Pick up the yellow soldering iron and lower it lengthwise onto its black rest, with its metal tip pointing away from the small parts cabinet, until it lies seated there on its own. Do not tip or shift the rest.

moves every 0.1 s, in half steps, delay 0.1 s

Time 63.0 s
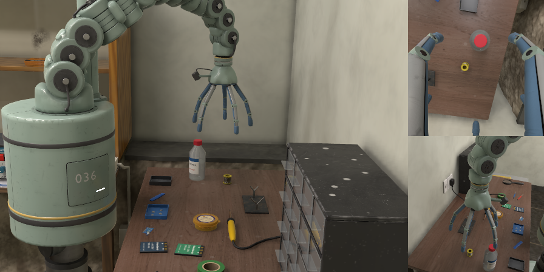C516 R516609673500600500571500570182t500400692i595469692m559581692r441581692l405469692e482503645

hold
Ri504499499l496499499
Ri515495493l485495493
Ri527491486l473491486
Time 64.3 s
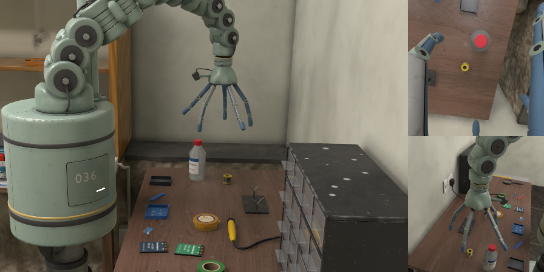C516 R517609672500600500572500569178t500405692i636456668m556577692r444577692l364456668e481502644

R502498450502514496500t500508500m494491500r506491500
R503500434502516496500t500506500m494491500r506491500
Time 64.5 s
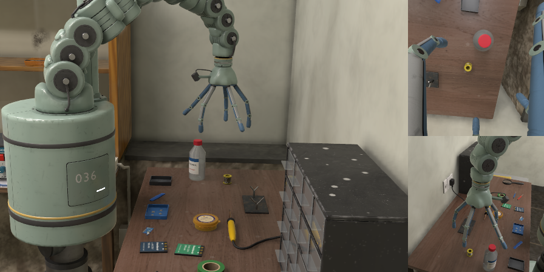C516 R517609668502600501575498566162t500413692i636456668m551570692r449570692l364456668e480500642

R504500422504518496500t500505500m494491500r506491500
R503500408502518494500t500506500m494491500r506491500
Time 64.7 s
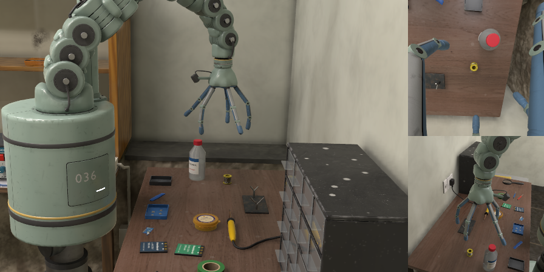C516 R518609660503600503579496561149t500417692i636456668m547564692r453564692l364456668e479496637

R504502398502520494500t500507500m494491500r506491500
R504500394500520494500t500508500m494491500r506491500
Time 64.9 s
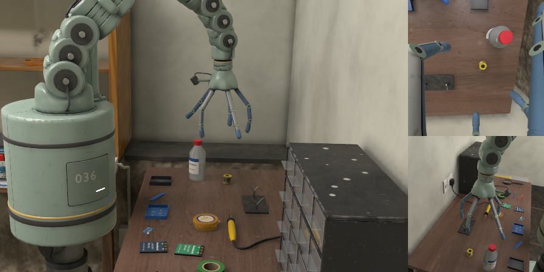C516 R518610650505600504583494555137t500421692i636456668m543559692r457559692l364456668e479493631

R507502392500520496500t500508500m493491500r507491500
R508502394500520494500t500509500m493491500r507491500
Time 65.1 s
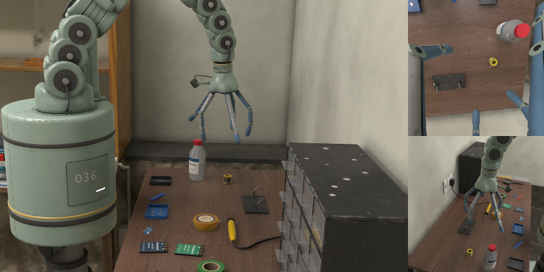C516 R519610639507600505587491549124t500427692i636456668m538553692r462553692l364456668e480491624

R505504392500522494500t500509500m493491500r507491500
R506506394501522492500t500509500m493491500r507491500
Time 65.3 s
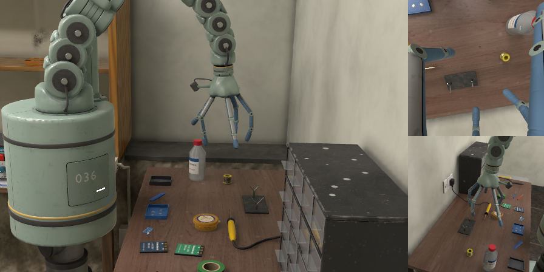C516 R520610628510599506590489542109t500433692i636456668m534547692r466547692l364456668e481490615

R507510392498522494500t500509500m493490500r507490500
R508508394498522494500t500509500m497496500r503496500
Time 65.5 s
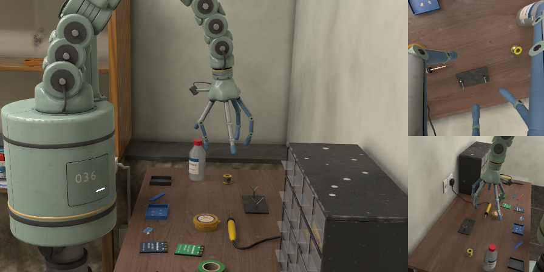C516 R520611617513599506593486534095t500439692i636456668m530541692r470541692l364456668e481489607

R504512394498522494500t500509500m497496500r503496500
R508516394501522492500t500511500
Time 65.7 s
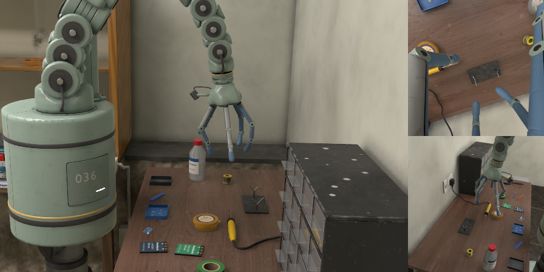C516 R521612605515599505595485527086t500445692i636456668m527537692r473537692l364456668e482489599

R506520394498520494500t500501500
R506528398498518494500t500512498i501500499m493490498r507490498l499500499
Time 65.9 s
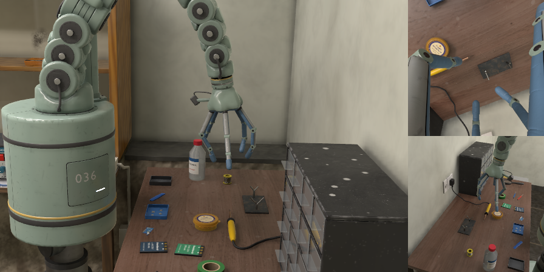C516 R522614594518598505596482519078t500452692i636456668m526536692r474536692l364456668e483490589

R504536402498518494500t500504500i503499497m499499500r501499500l497499497
R505544412498518494500t500504500
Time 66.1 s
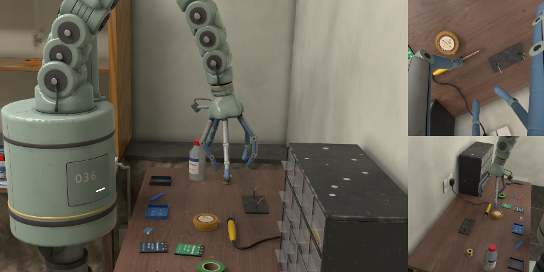C516 R523617584520598504597480513066t500457691i634456669m522530691r478530691l366456669e485493580

R504550430498516494500i505498495l495498495
R502554452498514496500
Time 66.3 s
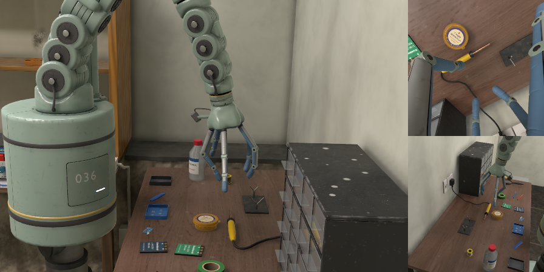C516 R523622574522598503597478507072t500457691i635456668m524534692r476534692l365456668e487498573

R502550470498512496500
R503540484
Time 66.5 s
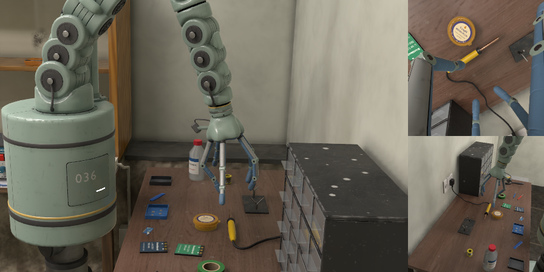C516 R524628570523597502597477502072t500457691i637456667m525534692r475534692l363456667e489502570

R500530494
R498520498
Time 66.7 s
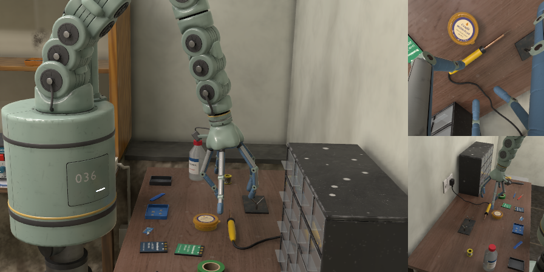C516 R524631568524597501597476500072t500457691i637456667m525534692r475534692l363456667e490505569

hold
R502500500
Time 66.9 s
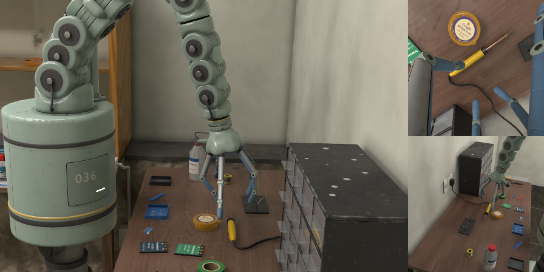C516 R524633568524597501597476500072t500457691i637456667m525534692r475534692l363456667e490506569

hold
hold
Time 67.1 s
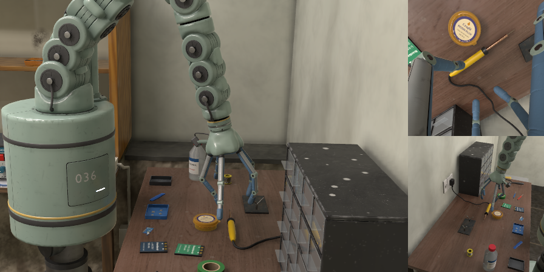C516 R524633568524597501597476500072t500457691i637456667m525534692r475534692l363456667e490506569

hold
R498504500t500503500i502499498m498497500r502497500l498499498
R498510500500502500500t500509500m494492500r506492500
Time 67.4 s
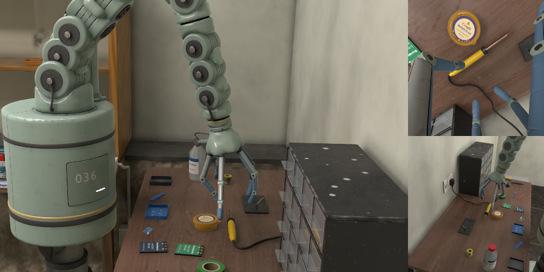C516 R524633568524597500597476500072t500457691i637456667m525534692r475534692l363456667e490506569

R496516502t500512500m493490500r507490500
R496520502t500512500i501500499m493490500r507490500
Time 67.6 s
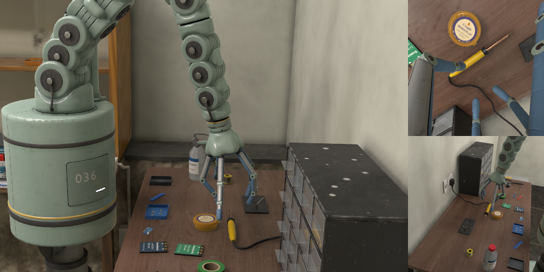C516 R524634568524597500597476500059t500464691i638455666m521529692r479529692l362455666e491508569

R496526502t500506500m497495500r503495500
R496532502t500505500m497496500r503496500
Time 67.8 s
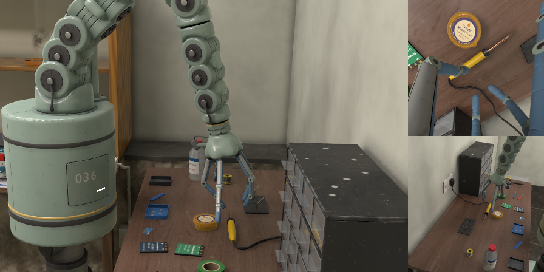C516 R523637569524597500597476500044t500472691i637455667m516523692r484523692l362455666e492510568

R494538502498502500500t500503499i501500499m498497499r502497499l501500500
R494540502t500512496i499500501m493491496r507491496l503501503
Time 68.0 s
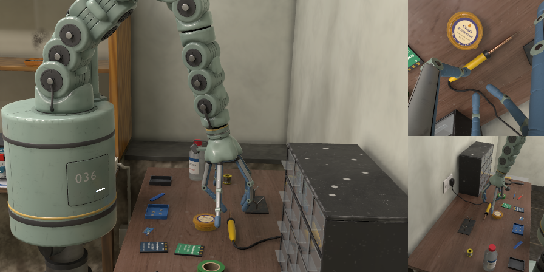C516 R523640569524597500597476500039t500474691i636456668m515521692r485521692l362455666e493514568

R498538502t500502499i502499498m499498499r501498499l499500499
R500536500t500506499i500500499m496495499r504495499l498499498
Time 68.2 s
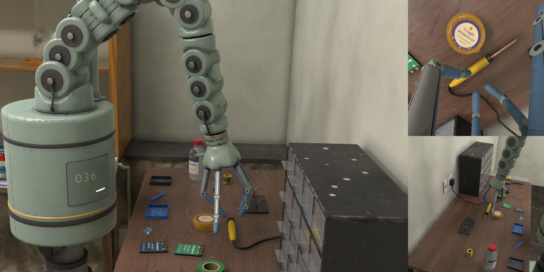C516 R522645569524597499597476499026t500481689i635456669m511516689r489516689l366457670e495517568

R498534500t500495502i503499497m503504502r497504502l496499496
R498528500t500496502i504499496l495499495
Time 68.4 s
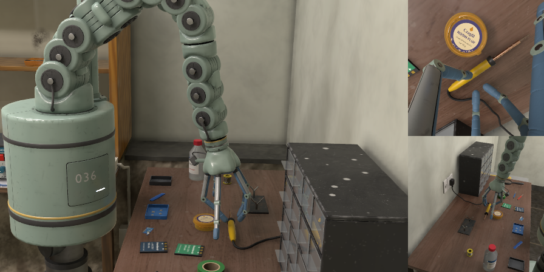C516 R522649569524597499597476499024t500481689i633457670m511515690r489515690l366456669e496521567

R500520500i505498495
R502516500i505498495
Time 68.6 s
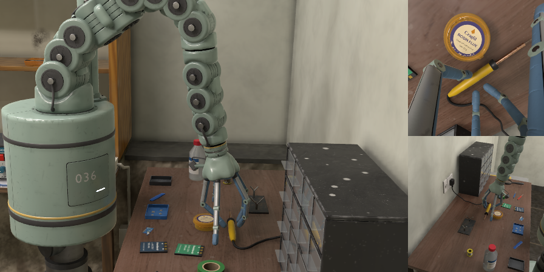C516 R522651569524597499597476499034t500477691i635456669m514519691r486519691l365456669e496523567

R502512500
R500508500l495498495
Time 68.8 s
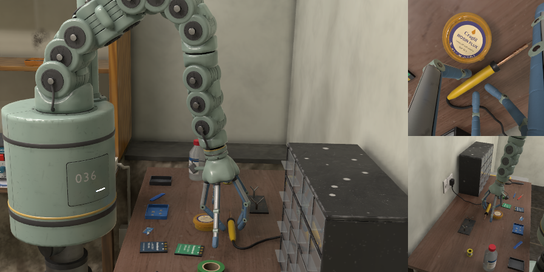C516 R522653569524597499597476499035t500476691i636456668m514519691r486519691l365456669e497525567

Ri503499497
hold
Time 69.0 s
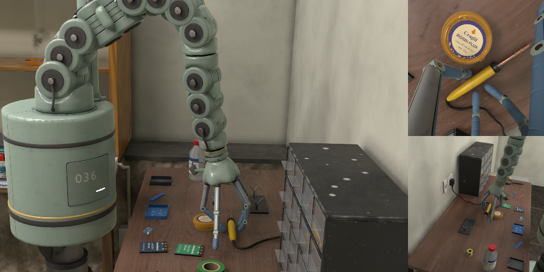C516 R522654569524597499597476499035t500476691i637455667m514519691r486519691l364456668e497525566

Rl497499497
hold
Rt500502500i501500499m499498500r501498500l499500498
Rt500505500m497497500r503497500
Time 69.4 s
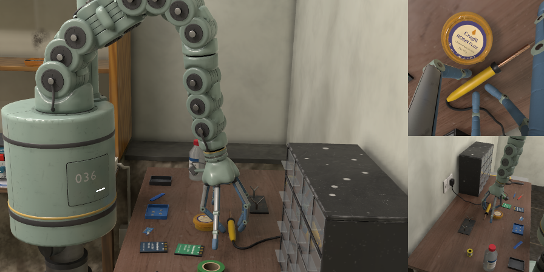C516 R522654569524597499597476499035t500476691i637455667m514519691r486519691l363456667e497525566

hold
Rt500505500m497497500r503497500
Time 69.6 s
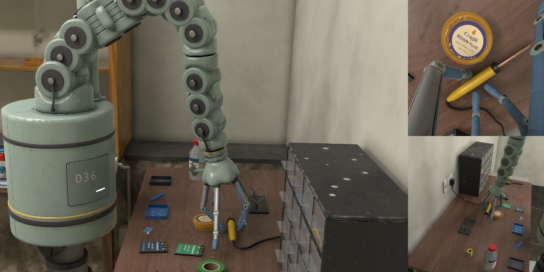C516 R522654569524597499597476499029t500480691i636456668m512517691r488517691l368457671e497525566

Rt500505500m498497500r502497500
Rt500505500m498497500r503497500
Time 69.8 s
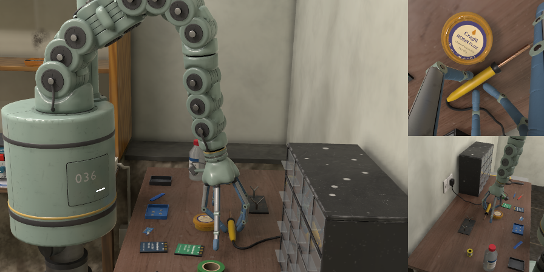C516 R522654569524597499597476499024t500483691i636456668m511515691r489515691l368457672e497525566

Rt500505500m497497500r503497500
Rt500499500m497496500r503496500
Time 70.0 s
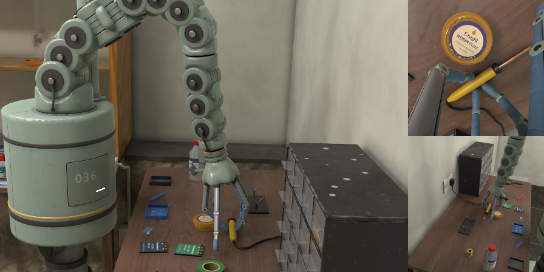C516 R522654569524597499597476499020t500485692i636456668m510514691r490514691l368457672e497525566

Rt500504498m499498499r502498499
Rt500511495i499500500m496494497r504494497l496499497
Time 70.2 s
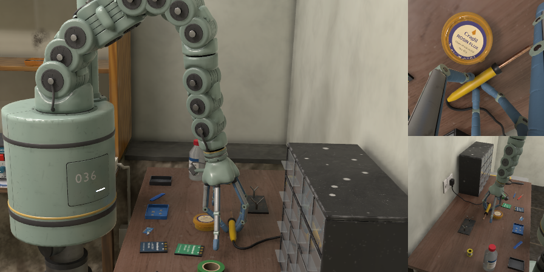C516 R522653569524597499597476499019t500484692i636456668m509512692r491512692l368457672e497525566

Rt500518493i495502504m493491495r507490495l501500501
Rt500518492i492503507m492489494r508488494l506502505
